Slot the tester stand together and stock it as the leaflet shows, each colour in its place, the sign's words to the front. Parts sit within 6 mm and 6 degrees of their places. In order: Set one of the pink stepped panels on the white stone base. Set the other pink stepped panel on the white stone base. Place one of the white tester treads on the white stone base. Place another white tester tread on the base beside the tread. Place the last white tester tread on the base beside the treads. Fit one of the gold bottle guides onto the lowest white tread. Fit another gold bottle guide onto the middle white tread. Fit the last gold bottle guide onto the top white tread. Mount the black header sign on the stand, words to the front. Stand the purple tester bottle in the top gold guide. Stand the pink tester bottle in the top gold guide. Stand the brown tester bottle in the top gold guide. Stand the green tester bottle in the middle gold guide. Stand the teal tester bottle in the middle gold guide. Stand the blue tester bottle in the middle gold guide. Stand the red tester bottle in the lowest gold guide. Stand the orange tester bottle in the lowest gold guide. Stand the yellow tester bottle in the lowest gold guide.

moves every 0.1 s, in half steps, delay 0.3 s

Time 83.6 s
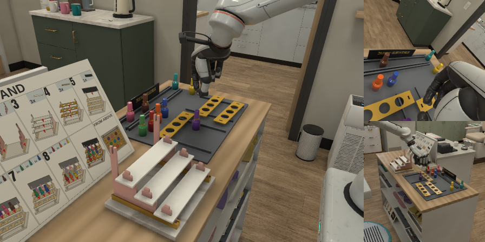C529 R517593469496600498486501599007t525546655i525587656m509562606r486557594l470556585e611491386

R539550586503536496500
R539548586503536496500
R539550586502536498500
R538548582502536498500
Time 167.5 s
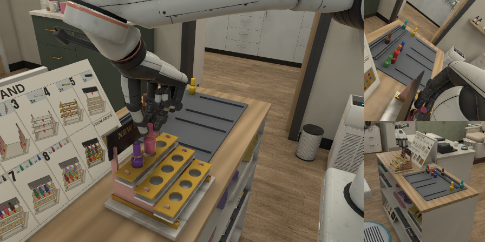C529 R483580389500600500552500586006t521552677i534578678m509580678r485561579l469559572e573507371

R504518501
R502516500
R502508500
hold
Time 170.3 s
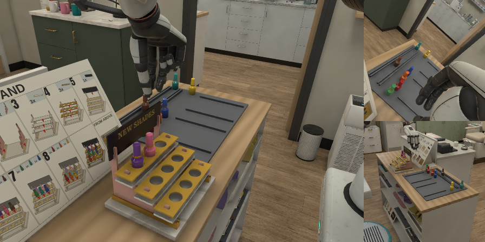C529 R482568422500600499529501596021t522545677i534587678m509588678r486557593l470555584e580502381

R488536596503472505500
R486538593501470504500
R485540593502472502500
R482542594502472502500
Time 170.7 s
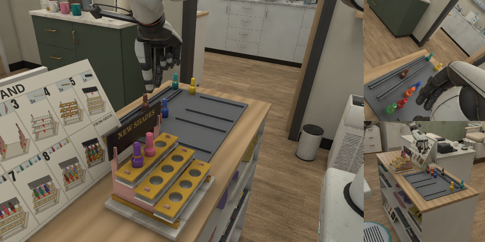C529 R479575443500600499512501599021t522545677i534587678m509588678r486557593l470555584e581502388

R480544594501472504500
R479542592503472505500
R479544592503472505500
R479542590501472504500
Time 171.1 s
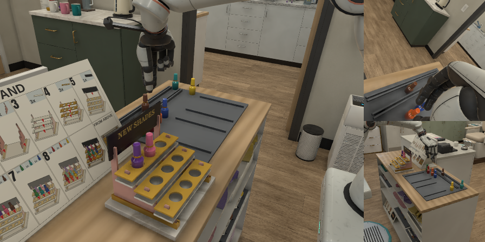C529 R475584464501600499489501599021t522545677i534587678m509588678r486557593l470555584e579505396

R485536579502476502500
R490526559503484505500
R493514531503492505500
hold
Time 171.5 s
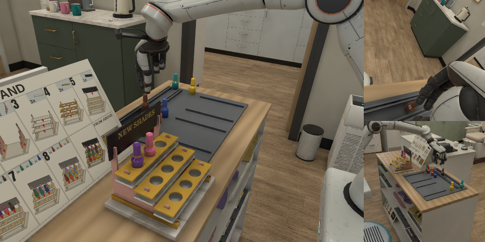C529 R470594484501600499468501595021t522545677i534587678m509588678r486557593l470555584e574511406

hold
hold
hold
hold
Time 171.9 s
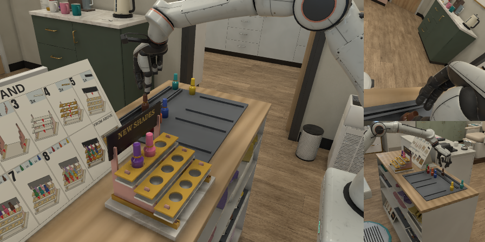C529 R468598492500600500460500592021t522545677i534587678m509588678r486557593l470555584e573515411

R500498498
hold
R500498498
hold
hold
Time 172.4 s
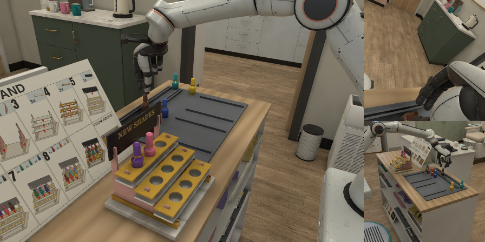C529 R468598492499600500461499592021t522545677i534587678m509588678r486557593l470555584e573514410

hold
R502514498500498500500
R502530498
R502538500
R502530500
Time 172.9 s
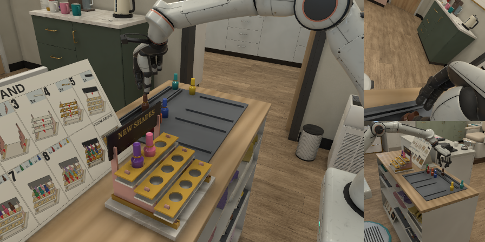C529 R468598492499600500461499592021t522545677i534587678m509588678r486557593l470555584e573514410

R502518498
R502504500500500502500
hold
Rt500504500i500497500m500497500
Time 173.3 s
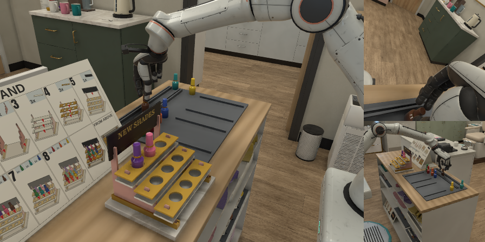C529 R468606492499600500460500592021t522545677i534587678m509588678r486557593l470555584e572516411

Rt500506500i500495500m500495500
Ri500495500m500495500
Rt500505500i500494500m500495500
Rt500505500i500494500m500495500
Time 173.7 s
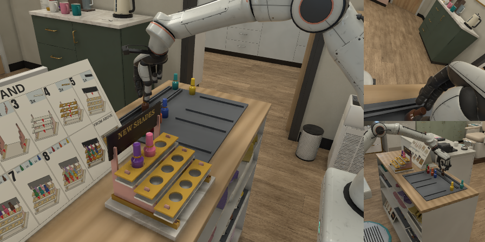C529 R468606492499600500460500592018t522547677i534586678m509586678r486557593l470555584e572516411

Rt499500500i500494500m500499500
Rt500503499i500498499m500499499
Rt500507497i499498498m500497498r500500499l500500499
Rt501512496i499498498m500495497r500500496l501500496
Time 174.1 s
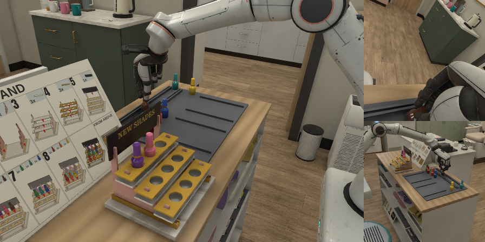C529 R468606492499600500460500592008t522551678i534579679m509581679r486557593l470555584e572516411

Rt501510497i499497499m500495498l501501496
Ri499496499r500500496l501501496
Rr500500496l501501496
Rm499495498r500500496
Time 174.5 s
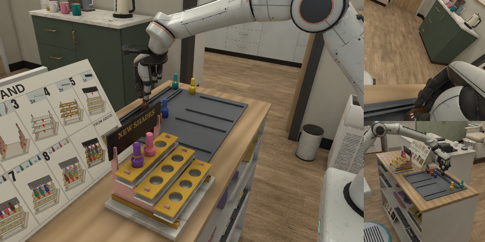C529 R468606492499600500460500592007t522552676i534579678m509582678r486557591l470556582e572516411

Rr500501496l500501497
Rr499501496l500501497
hold
Rr499501496l500501497
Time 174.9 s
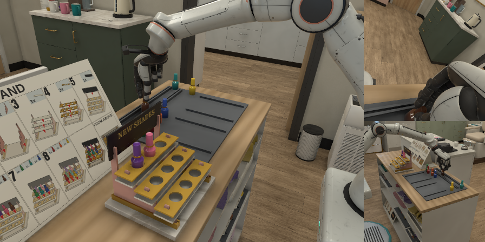C529 R468606492499600500460500592007t522552676i534579678m509581678r486557586l470557577e572516411

hold
R502496498
Rr500502498l500501499
hold
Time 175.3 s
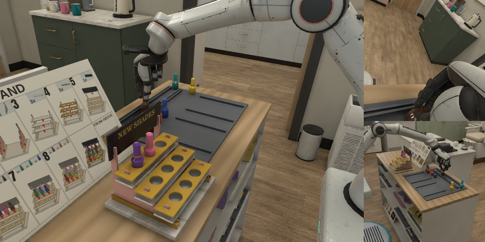C529 R468606492499600500460500592006t522552676i534579678m509581678r486558582l469558574e572516411

hold
R502466498
R505432497
R509410488m500495498r500501499
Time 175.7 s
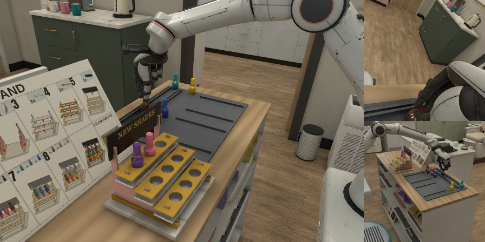C529 R468606492499600500460500592006t522552676i534579678m509581678r486560580l469559572e572516411

R518412475t500510498i499495499m500494498
R527416459500502500500t500511497i499495498
R537428442500506498500
R546446426498518498500i499495498
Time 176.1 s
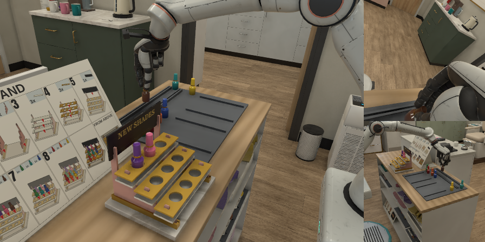C529 R469592490498600500460499592006t522552676i534579678m509581678r486561579l469560572e575512409

R554466417498528498500m500493497
R557484412498528498500
R561492406498524498500
R563496405498522498500
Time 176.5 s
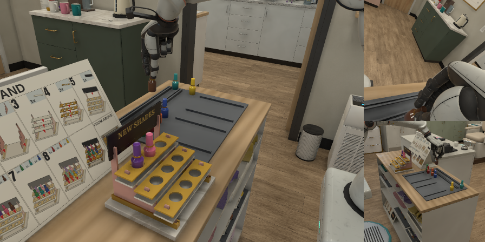C529 R478578476497600500469499595006t522553677i534579678m509581678r486561579l469560572e584503400

R563496407498522498500
R561496406499522496500
R559496406497522495500
R555498403496524497500
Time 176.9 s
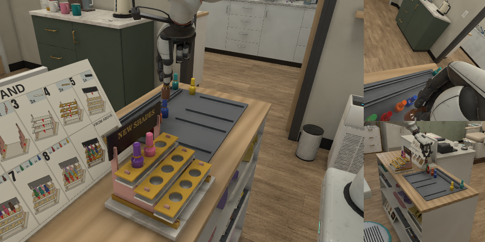C529 R491576456497600501487499599006t522553677i534579678m509581678r486561579l469560572e596495389

R547496402496526497500
R524496397497530495500
R497496397497534495500
R469496406496536497500
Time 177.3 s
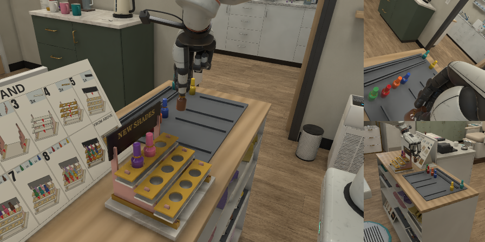C529 R503575435496600501505499600006t522553677i534579678m509581678r486561579l469559572e607491382

R451496412496536497500
R440498418495536497500
R438500428496536497500
R454514447496526497500
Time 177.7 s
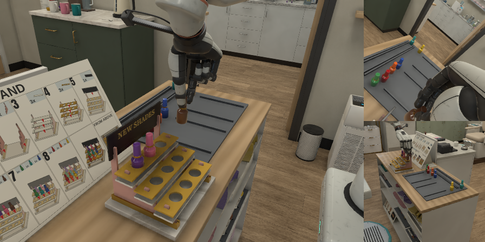C529 R501574414497600501531500595006t522553677i534579678m509581678r486561579l469559572e602492378

R474526470496514499500
R490518490
hold
hold
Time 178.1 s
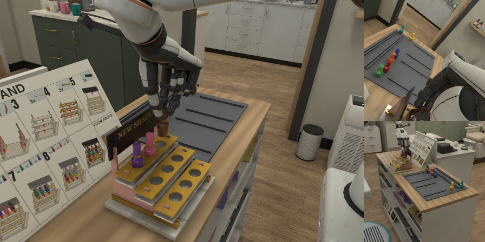C529 R490575400499600501551500586006t522553677i534579678m509581678r486561579l469559572e581501375

hold
hold
hold
hold
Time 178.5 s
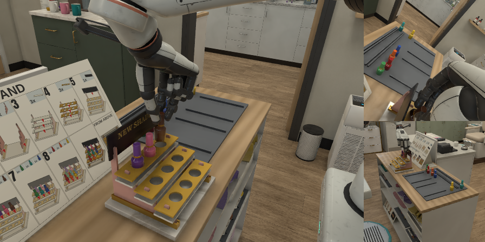C529 R489577399499600500552501586006t522553677i534579678m509581678r486561579l469559572e579502375

R504498503
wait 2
R504498501
hold
R504502501502500498500
R502506500503500496500
R500510500503500495500
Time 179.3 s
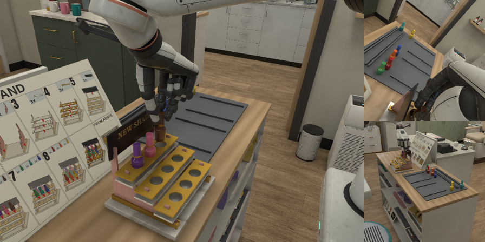C529 R489577399499600499552501586006t522553677i534579678m509581678r486561579l469559572e579502375

R502508500
R504510501
R504510501
R504512501
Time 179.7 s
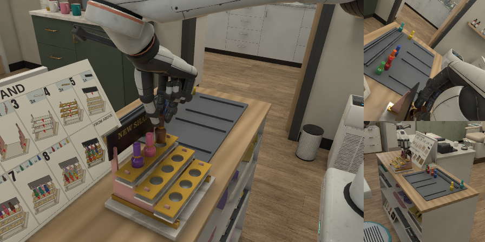C529 R489579399502600502552498586006t522553677i534579678m509581678r486561579l469559572e577504374

R504514503
R504516503
R502516500
R502512500
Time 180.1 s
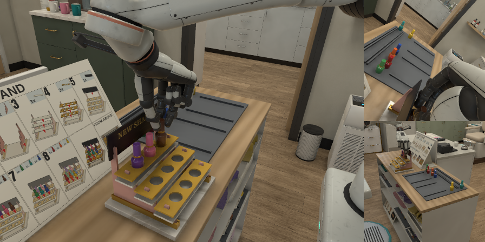C529 R489582399502600502552498586006t522553677i534579678m509581678r486561579l469559572e576504374

R504506501
hold
R504500501
hold
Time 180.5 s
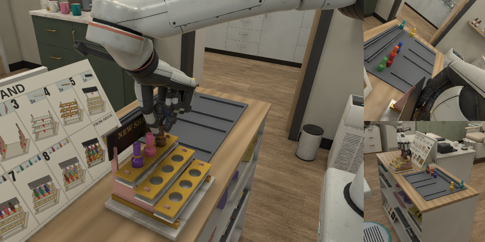C529 R489585399502600502552498585006t522553677i534579678m509581678r486561579l469559572e576504374

Rt500506498i499498499m500496498
Rt500501500i500499500m500499500
Rt500499500i500501500m500501500
Rt500499500i500502500m500502500
Rt500498500i500503500m500503500
Rt500497500i500503500m500503500
Ri500503500m500503500
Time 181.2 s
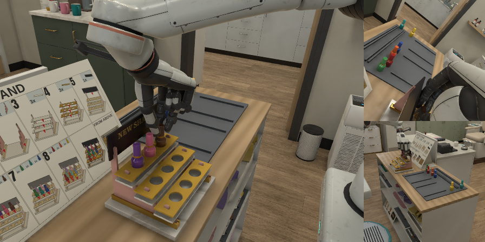C529 R489585399502600502552498586008t522551677i534579678m509582678r486561579l469559572e576504374

Ri500501500m500501500
R504480501t500496500i500505500m500503500r500498505l501497503
R502450500t500497500l500498504
R499426506r500497510l501497508
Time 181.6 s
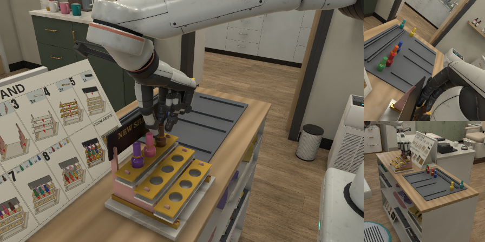C529 R489586399502600502552498586015t522548677i534583678m509586678r486561579l469559572e576504374

R493416515l500500505
R489430524500494500500r500500505l501499503
R485458532500482500500r500500503l501500502
R483482531498472500500r500500503l501500502
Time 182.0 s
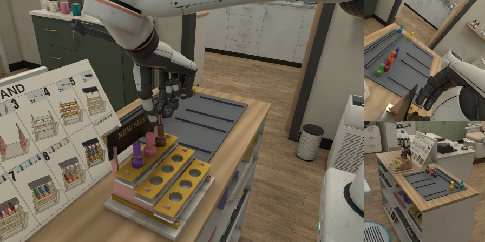C529 R488574400502600502552498586021t522545677i534587678m509588678r486558587l469556578e577504374

R483494531498464500500l500500502
R485502534500464502500r500500503l500500503
R484506537499464504500
R482510539499464504500
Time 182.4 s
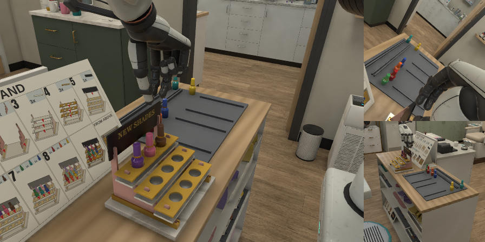C529 R484566406502600501538498593021t522545677i534587678m509588678r486558592l470556582e578503376

R479516541501464504500l501499501
R479518541501464504500
R481518541499464504500
R483518543499464504500
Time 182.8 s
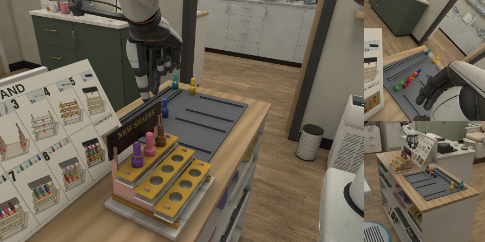C529 R479569414502600500510499599021t522545677i534587678m509588678r486558594l469556584e582500378

R486520546499464504500
R488524557499464504500
R488532575499464504500
R490538584499466504500
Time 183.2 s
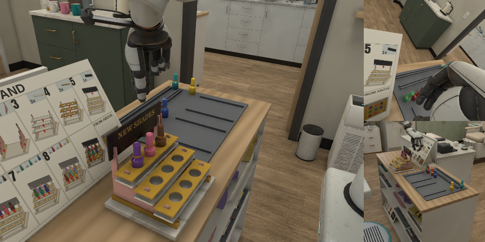C529 R474573423501600500483500599021t522545677i534587678m509588678r486557594l470555585e586498381

R495542583499466504500
R500546569501470504500
R503554554501478504500
R502560537501488504500
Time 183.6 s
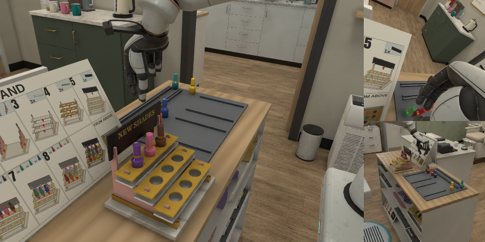C529 R471581439501600499457501590021t522545677i534587678m509588678r486557594l470555585e588498386

R504562521
R502548509
R502520500
hold
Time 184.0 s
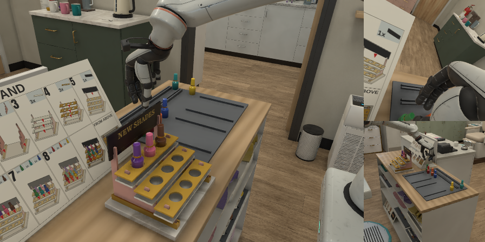C529 R471593450500600499445501583021t522545677i534587678m509588678r486557594l470555585e587499392

hold
R502500500
hold
hold
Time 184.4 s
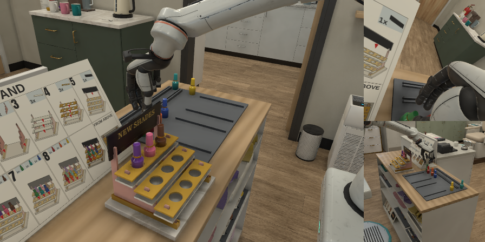C529 R471598450499600500445500584021t522545677i534587678m509588678r486557594l470555585e586500392

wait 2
R502516500
R500532500
R500538500
R502530500
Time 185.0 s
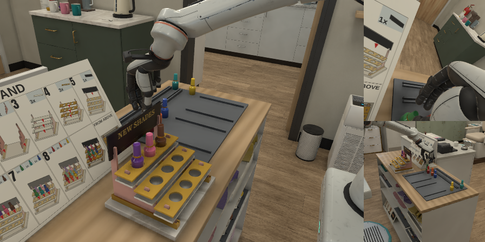C529 R471598450499600500445500584021t522545677i534587678m509588678r486557594l470555585e586500392

R504518499
hold
hold
Rt500504499i499498500m500496499
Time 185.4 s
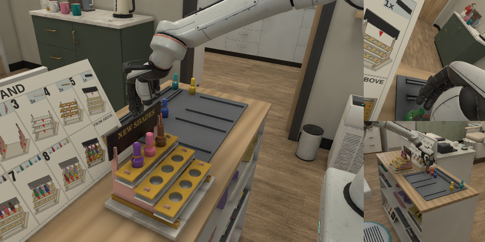C529 R471605450499600500445500584021t522545677i534587678m509588678r486557594l470555585e583502393

Rt500506499i499495500m500494499
Rt500506500m500494500
Ri500495500m500496500
Rt500503500i500495500m500496500
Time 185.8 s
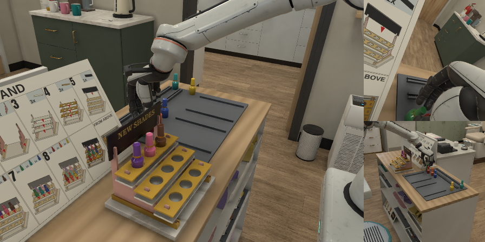C529 R471606450499600500445500584018t522547677i534587678m509586678r486557594l470555585e583502393

Rt500499500i500495500m500499500
Rt500502500i500499500
Rt500507498i500499499m499498499r500500499l500500499
Rt501511497i499498499m499496498r500500496l500500497
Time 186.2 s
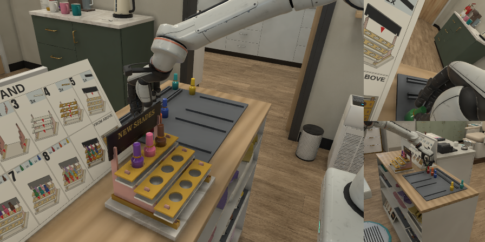C529 R471606450499600500445500584009t522550677i534581678m509581678r486557594l470555585e583502393

Rl501501496
Ri499496499r500500496l501501496
R502498500t500507498i499495498r500500496l501501496
Rr499500496
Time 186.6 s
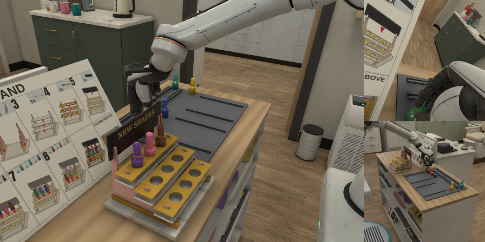C529 R471606450499600500445500584007t522552677i534581678m509581678r486557592l470555583e583502393

Rr499500496l500501497
Rr500501496l500501497
hold
Rr500501496l500501497
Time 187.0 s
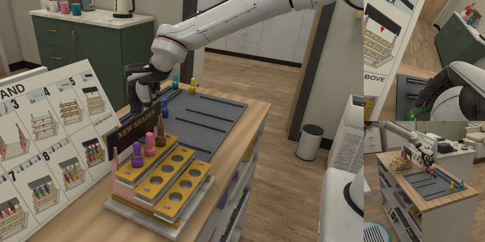C529 R471606450499600500445500584007t521552676i533580678m508581678r486557587l470556578e583502393

hold
R502496500r499501497l500501497
hold
Rr500502498l500501499
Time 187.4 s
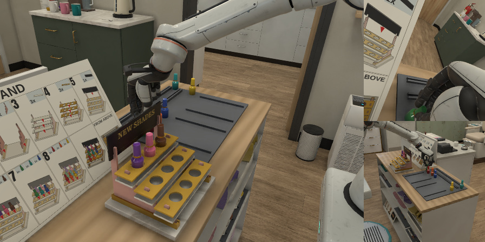C529 R471606450499600500445500584007t521552676i533580678m508581678r486558583l469558575e583502393

hold
hold
R510470492
R521444480500502502500
R537432461500506502500t501509498m500496499r499501499
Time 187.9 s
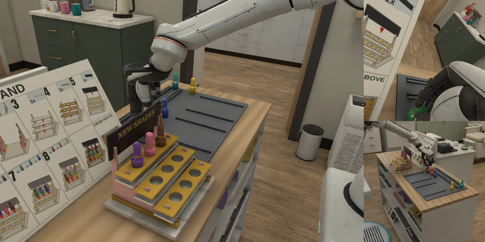C529 R471606450499600500445500584007t521552676i533580678m508581678r486560580l469559572e583502393

R552436446500510498500t501509497i499495498
R556438438500512498500t501510497i499494498m500495498
R558438439498510498500t501511497
R558438439498510498500
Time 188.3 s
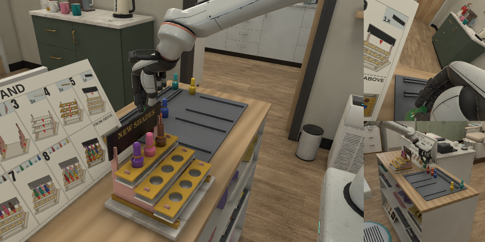C529 R476595444498600500448499585007t521552677i533581678m508581678r486561580l469559572e590497390

R558438439498510498500
R558438439499512496500
R556440438497512495500
R551444431497512495500
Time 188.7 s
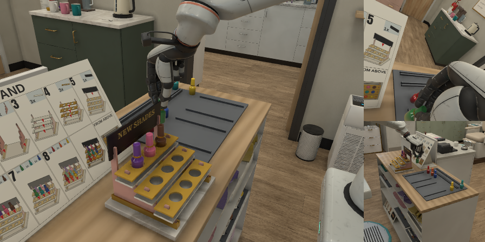C529 R489582431497600500455498589006t522553677i534580678m509580678r485561580l469559572e605492382

R547448424498514498500
R536462416498518498500
R524476407497520495500
R504498403497520495500
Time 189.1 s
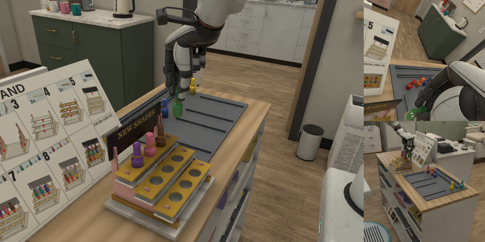C529 R501569416497600500464499593006t522553677i534580678m509580678r485561580l469559572e619489378

R486518403497520495500
R470536412497518495500
R459548422496518497500
R453558431496516497500
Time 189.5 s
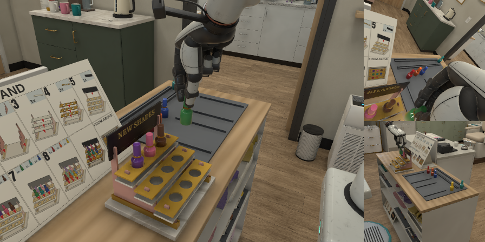C529 R504565396498600500479499598006t522553677i534580678m509580678r485561580l469559572e621489377

R451560441498514500500
R455554452498512500500
R466538466498508500500
R483520484
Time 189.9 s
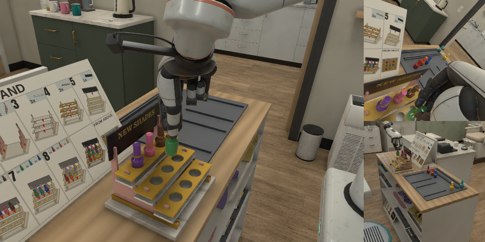C529 R495576379499600500492500600006t522553677i534580678m509580678r485561580l469559572e604492372

hold
R502498500498500502500
hold
hold
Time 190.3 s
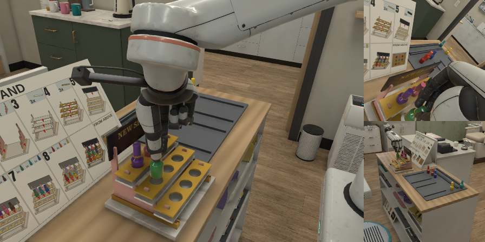C529 R489584372500600500497500600006t522553677i534580678m509580678r485561580l469559572e591497368

R502506500
R504514501
R504518501
R502514500
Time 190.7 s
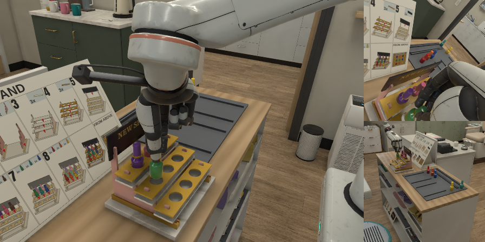C529 R489584372500600499497501600006t522553677i534580678m509580678r485561580l469559572e591497368

R502514502
R504516503
R504516501
R502516500
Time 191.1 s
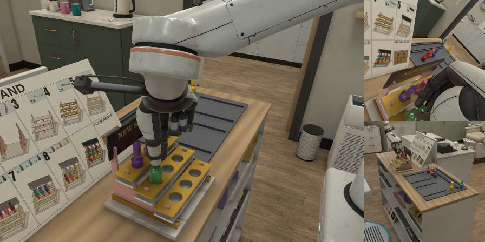C529 R489588372500600499497501600006t522553677i534580678m509580678r485561580l469559572e591497367

hold
hold
hold
hold
